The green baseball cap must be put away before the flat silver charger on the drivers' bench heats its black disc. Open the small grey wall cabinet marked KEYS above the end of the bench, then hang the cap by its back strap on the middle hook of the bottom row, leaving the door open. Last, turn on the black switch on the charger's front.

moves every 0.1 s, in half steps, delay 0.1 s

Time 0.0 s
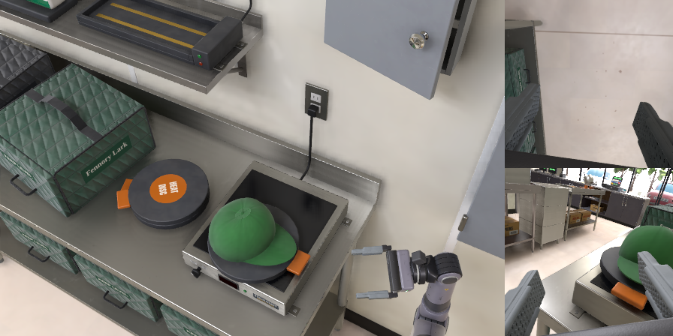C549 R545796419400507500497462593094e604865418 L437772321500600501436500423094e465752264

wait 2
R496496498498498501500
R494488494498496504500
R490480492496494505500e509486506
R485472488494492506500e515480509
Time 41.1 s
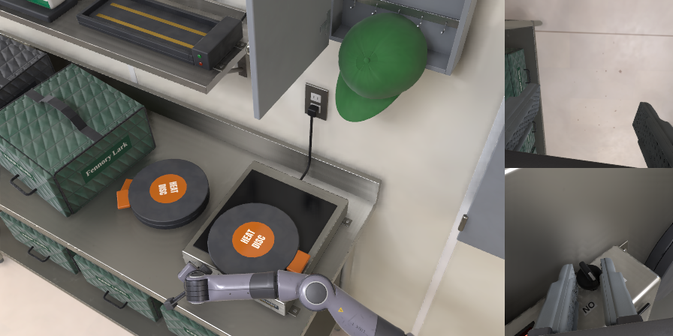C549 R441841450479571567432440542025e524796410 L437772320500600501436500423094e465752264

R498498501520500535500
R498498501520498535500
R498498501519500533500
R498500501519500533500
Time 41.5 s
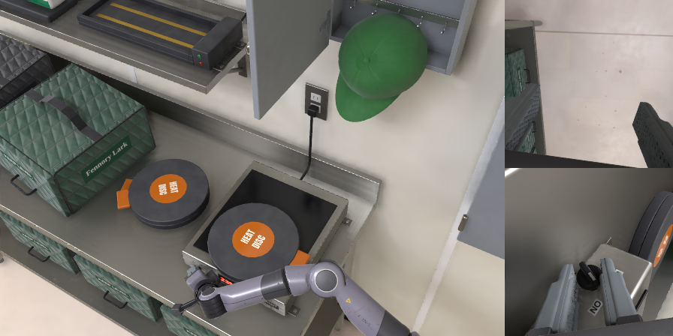C549 R440841449464553576449420531025e530792414 L437772321500600501436500423094e465752264

R498500501519500533500
R499500503518500531500
R499500503516500530500
R499500503512500523500
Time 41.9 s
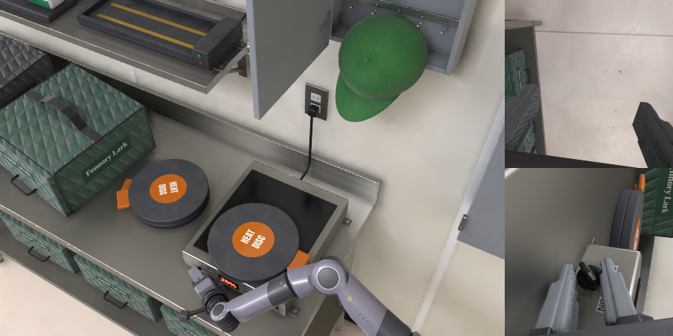C549 R440841449453532582469407519025e530794415 L437772321500600501436500423094e465752264

R500500500507500515500
hold
hold
hold
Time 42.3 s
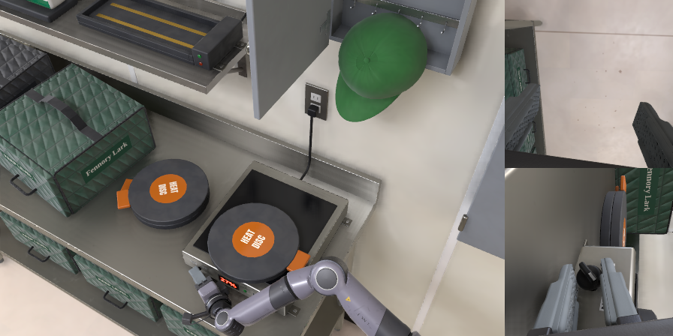C549 R440841449451526583475404515025e530795416 L437772321500600501436500423094e465752264

R500500500503500505511
hold
hold
hold
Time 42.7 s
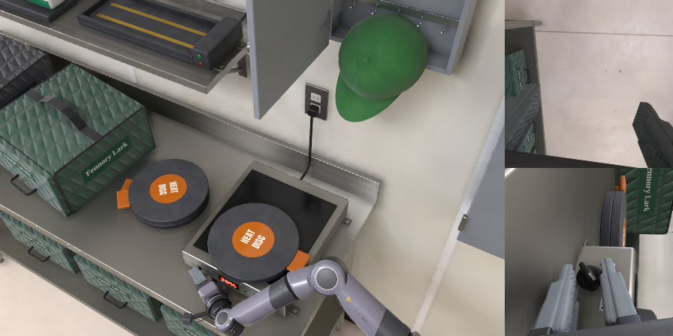C549 R440841449451526583475404515030e530795416 L437772321500600501436500423094e465752264

R500500500503500505500
hold
hold
hold
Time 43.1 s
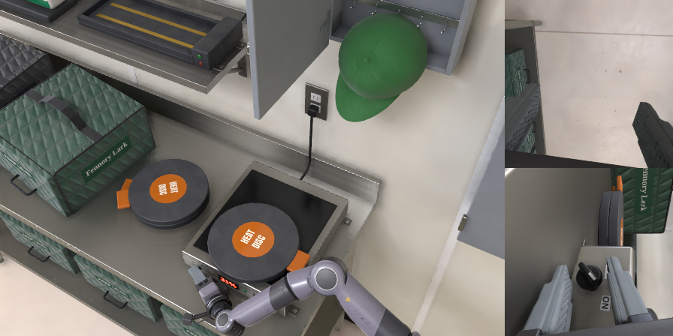C549 R440841449450523584478403514036e530795416 L437772321500600501436500423094e465752264

R502498496499500498500
R506494491498500497500e501486494
R513484480497502495500
R520474461495500492500
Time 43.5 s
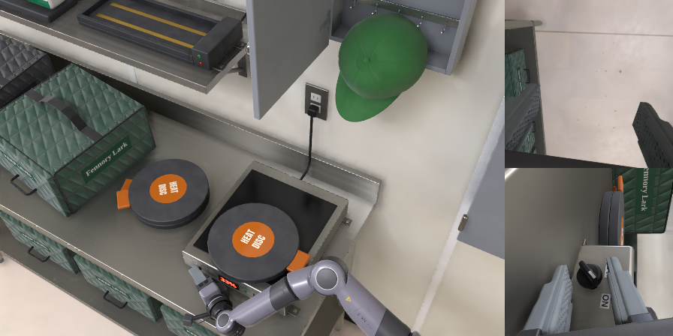C549 R441840448451525584476404515036e531792415 L437772321500600501436500423094e465752264

R525460449494500490510
R526444443497500492500
R524436440500500496520
R521432439
